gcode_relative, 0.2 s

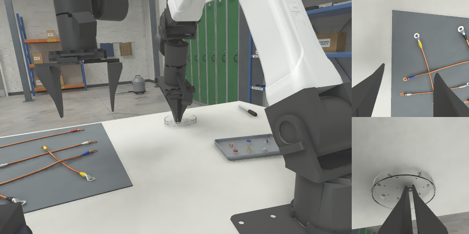R 492 -230 866, 35 4 -93, -13 99 -1, 7. L 270 -35 964, -2 -1 -100, -8 100 -1, 75. Camera -141 -97 1042, 95 -19 -26, -21 -98 -6

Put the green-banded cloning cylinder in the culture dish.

T1 G91 G1 X-0.2 Y0.0 Z-0.4 A0.0 B0.0 C0.0 S15.2
